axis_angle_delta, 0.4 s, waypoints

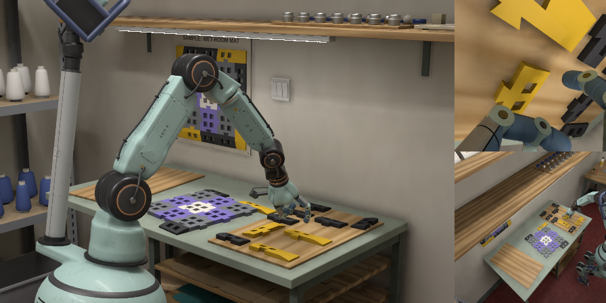R 508 -131 61, 40 0 -92, 92 0 40, 65, tips 0 29 103, 40 23 147, -41 23 147. Base. Camera -1078 -1336 749, 71 66 -23, 68 -73 0

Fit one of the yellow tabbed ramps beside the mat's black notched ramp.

position: -0.4 -0.9 -0.6; rotation: -0.73 -0.68 0.05 0.5; gripper: 6.5; thumb: 0.0 0.0 -0.1; index: 0.0 0.0 0.0; middle: 0.0 -0.1 0.1
base: 0.0 0.0 0.0
